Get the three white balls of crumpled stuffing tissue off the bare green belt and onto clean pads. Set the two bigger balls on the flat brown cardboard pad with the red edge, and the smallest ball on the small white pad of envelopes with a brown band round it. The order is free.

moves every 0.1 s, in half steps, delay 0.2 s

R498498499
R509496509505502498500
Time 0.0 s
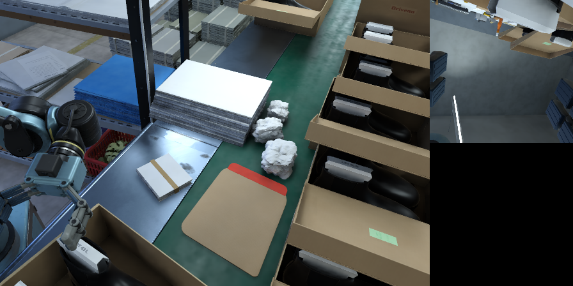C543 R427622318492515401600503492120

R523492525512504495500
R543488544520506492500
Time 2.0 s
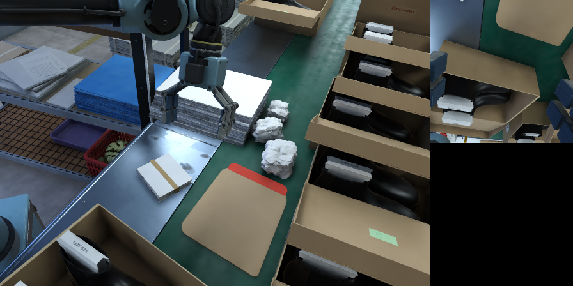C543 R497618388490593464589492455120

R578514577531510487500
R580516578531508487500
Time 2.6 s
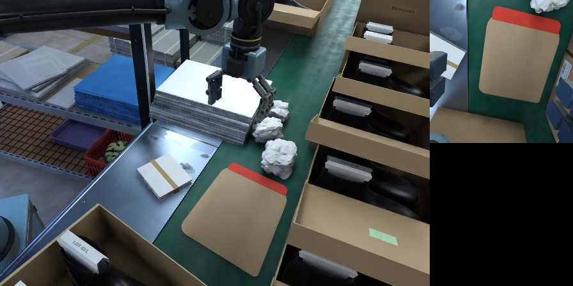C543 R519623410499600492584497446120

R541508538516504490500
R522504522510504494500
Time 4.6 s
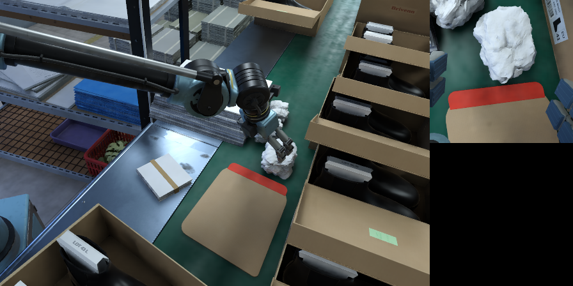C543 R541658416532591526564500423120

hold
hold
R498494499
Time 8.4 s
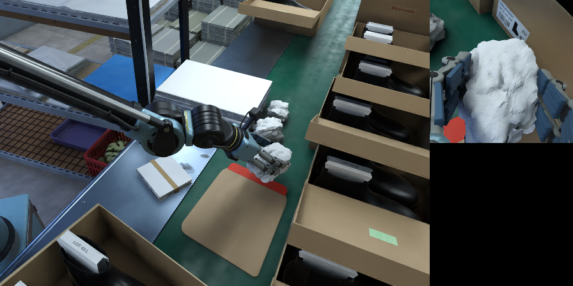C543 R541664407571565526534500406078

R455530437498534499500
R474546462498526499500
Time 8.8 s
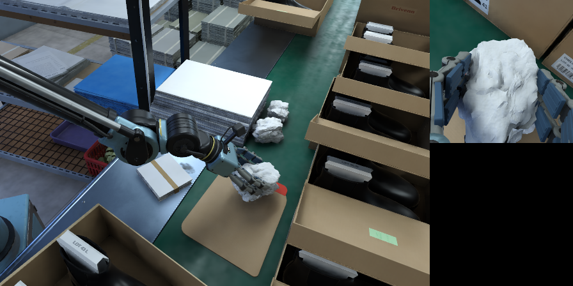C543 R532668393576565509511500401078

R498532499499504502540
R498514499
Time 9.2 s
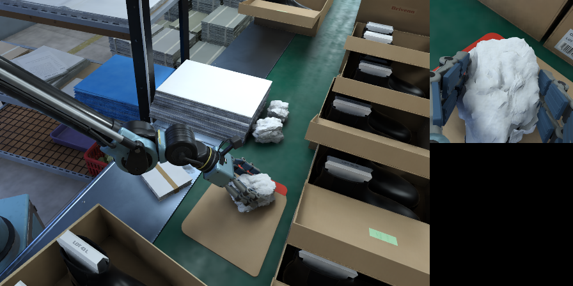C543 R531677392576565504505500400089

hold
hold
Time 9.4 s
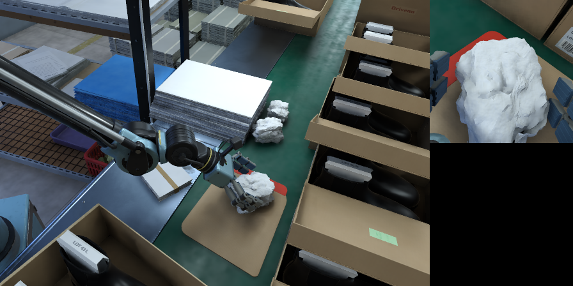C543 R531677392576565504505500400118

R498496499
hold
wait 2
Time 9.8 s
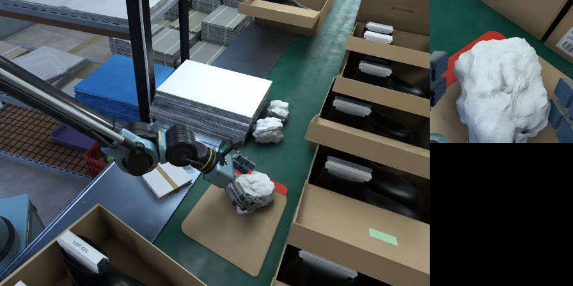C543 R531677392576565504505500400118

R486478497
R471454499
R457430501501502503500
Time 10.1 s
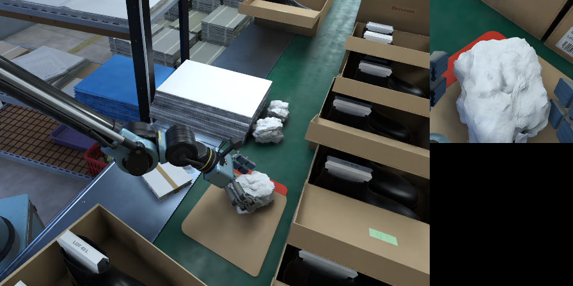C543 R531676392576565504505500400118

R453420508502504505500
R465422534501508512500
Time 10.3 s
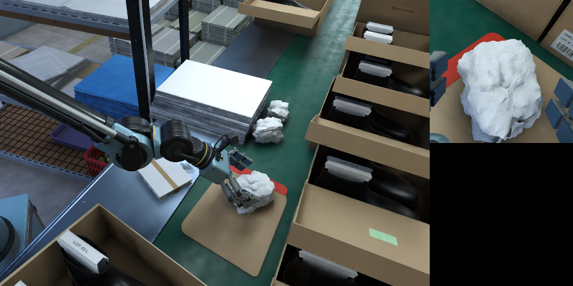C543 R528672392576565504505500400118

R489438566502512519500
R518466589504514524500
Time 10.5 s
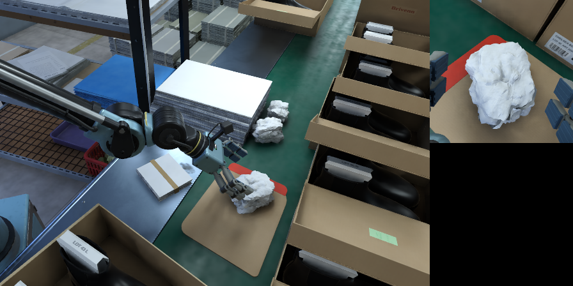C543 R523663393574567503503501400118

R536490598503514526500
R546504601503514526500
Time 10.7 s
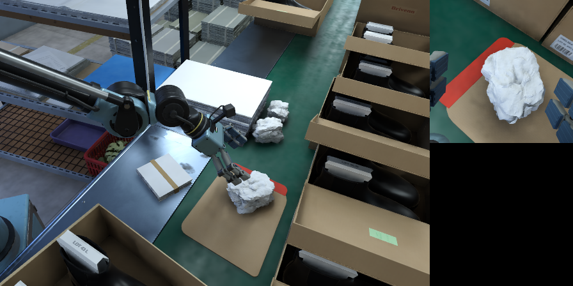C543 R523658401568573500498502400118

R546506601504514524500
R544504600505514525500
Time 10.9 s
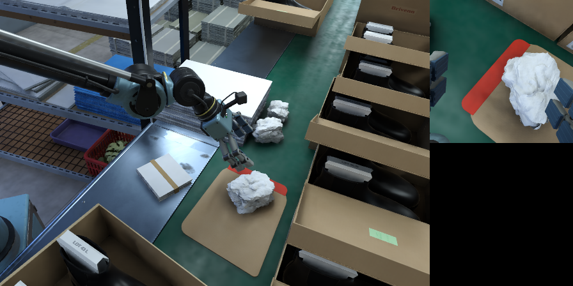C543 R528658415559581497491502400118

R544504600504514527500
R544504600504514527500
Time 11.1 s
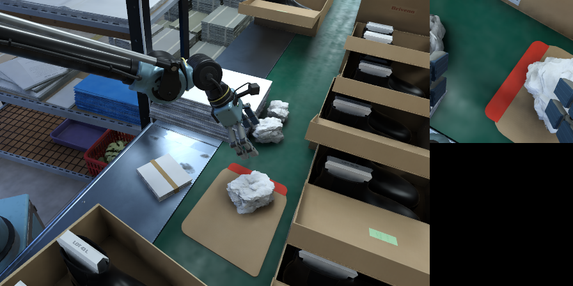C543 R532659422553584495487502401118

R544504600504514524500
R540504594504512522500
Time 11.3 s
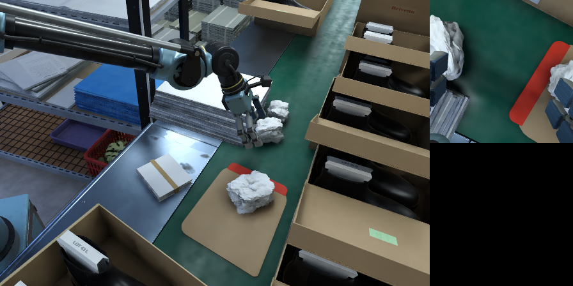C543 R536659433544590493481502402118

R537504583504512520500
R529502564504510515500
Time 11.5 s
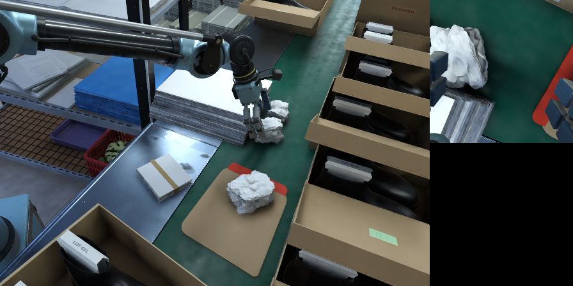C543 R542660446534594492475501403118

R518502545504506511500
R507498521502502505500
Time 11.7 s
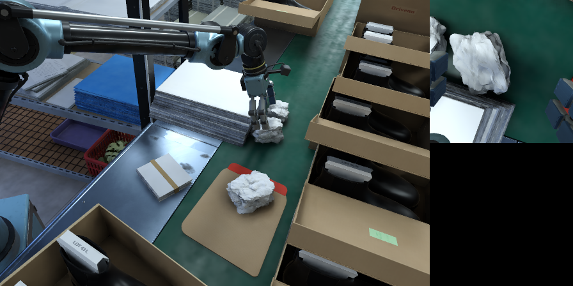C543 R545661452528595491471500404118

hold
hold
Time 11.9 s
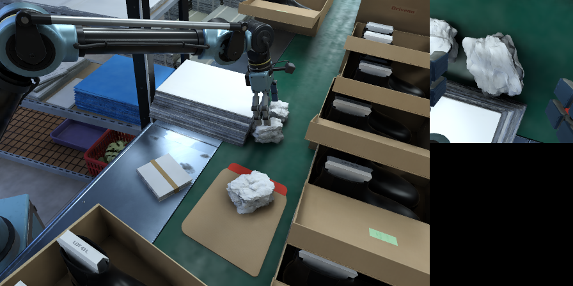C543 R546661456525597492469500405118

hold
hold
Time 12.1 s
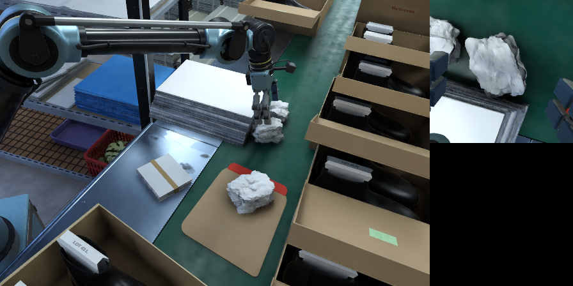C543 R546661456525597492469500405118

R510512498
R519530498
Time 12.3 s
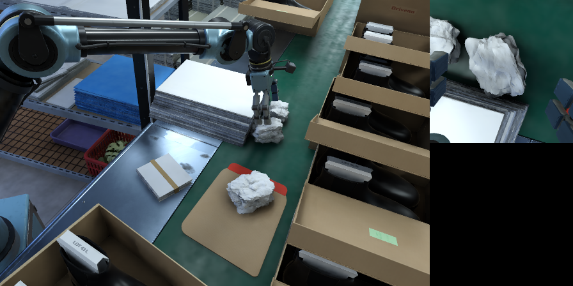C543 R546661456525597492469500405118

R524548496
R520554496
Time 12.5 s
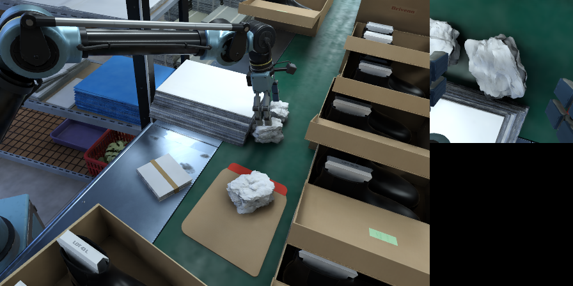C543 R548663456525597492469500405118

R514556498502500501500
R507550499
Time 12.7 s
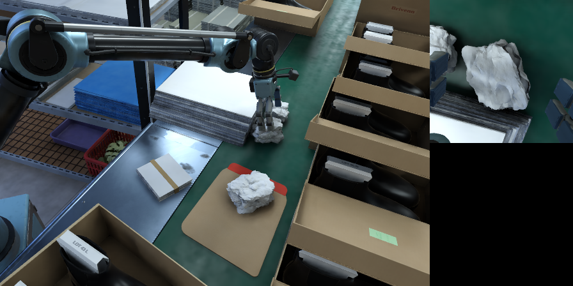C543 R550668455525597492470500405118

R504540497
R501530498
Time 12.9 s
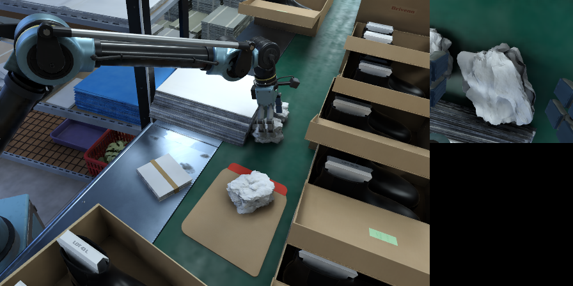C543 R552676455524597493470500405118

R499514497
hold
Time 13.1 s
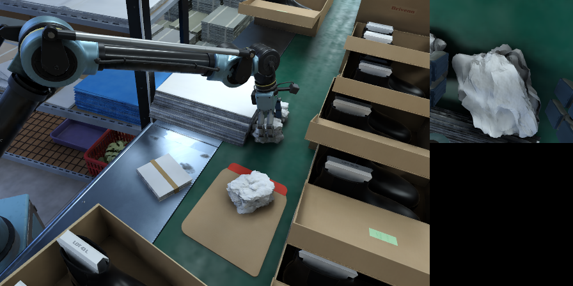C543 R552680455524597493470500405118

hold
R500496500500500500460
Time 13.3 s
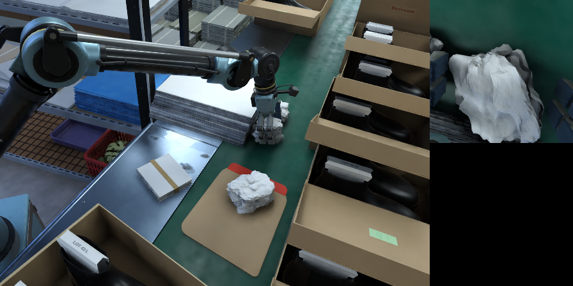C543 R552680455524597493470500405118

R500498500500500500460
R498498499500500500460
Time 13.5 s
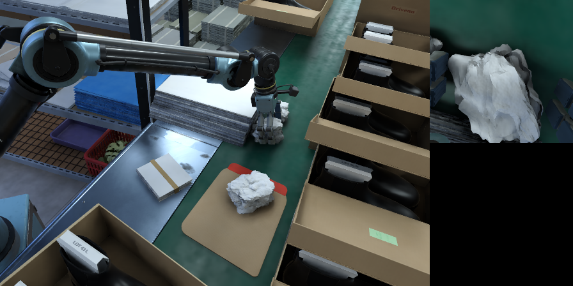C543 R552680455524597493470500405118

R498498499500500500466
hold
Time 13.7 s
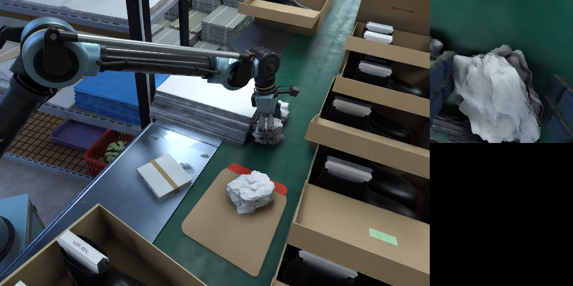C543 R552680455524597493470500405083

hold
hold
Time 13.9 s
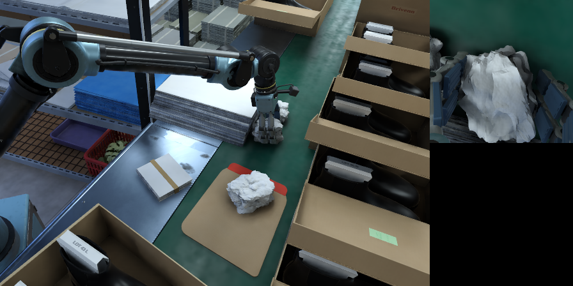C543 R552680455524597493470500405080

hold
hold
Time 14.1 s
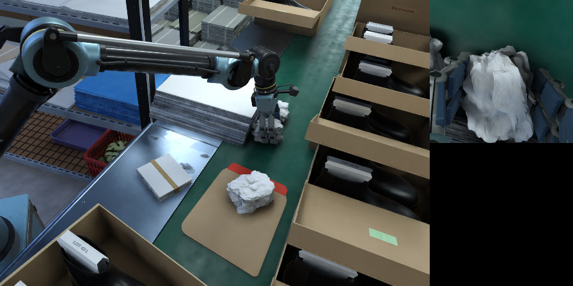C543 R552680455524597493470500405074

hold
R500476500499500497500
R502452496
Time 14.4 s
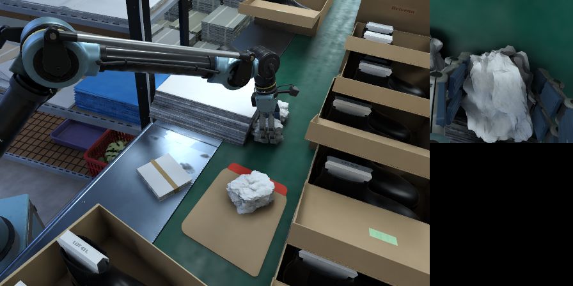C543 R552680455524597493470500405073

R500424491500498496500
R497412479500498496500
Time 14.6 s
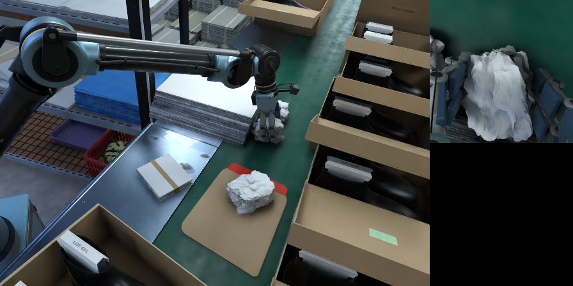C543 R552677455525597492470500405073

R481420453500496491500
R467444428499494488500
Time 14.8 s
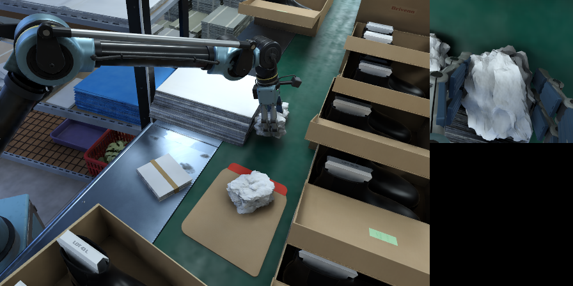C543 R552667453526596492471500404073

R453468411498494486500
R450488408496494487500
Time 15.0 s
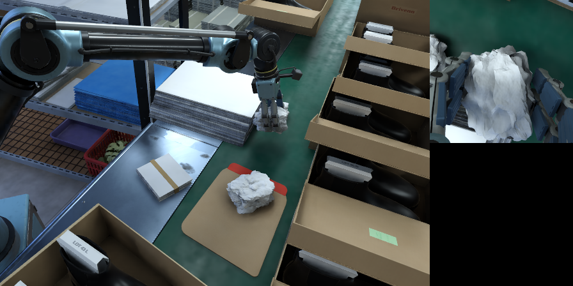C543 R550662448529595493472501404073

R448498402496494487500
R447500404497494487500
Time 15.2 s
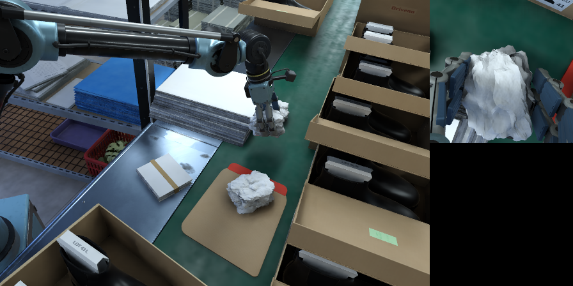C543 R544660436535593492475502403073

R448500402497496487500
R449500405497496487500
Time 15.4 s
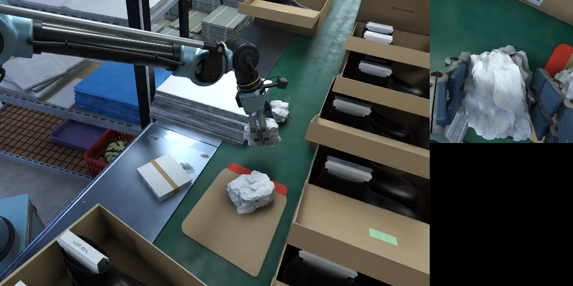C543 R541660429539592492477502403073

R447500404496494487500
R447500404496494487500
